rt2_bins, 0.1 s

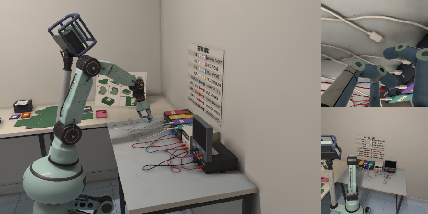R 451 170 60, 24 -3 -97, 96 -13 24, 35, tips 0 28 100, 21 12 133, -21 12 133. Base. Camera 125 -1567 710, 22 93 -30, 97 -24 -2

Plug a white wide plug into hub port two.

0 128 131 122 128 128 124 192 128 128 129 128 128 128 128 128 128 128 128 128
